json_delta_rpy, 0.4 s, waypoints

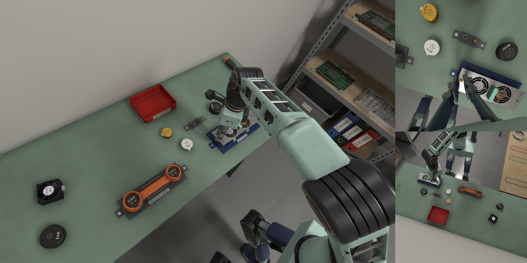R 514 -89 56, 1 -1 -100, 50 -87 1, 14. Base. Camera 366 335 722, 27 -47 -84, -71 -68 15

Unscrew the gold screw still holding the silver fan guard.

{"arm": {"position": {"x": 0.4, "y": -2.8, "z": -1.1}, "rotation": {"roll": 0.5, "pitch": -0.1, "yaw": -54.8}}}
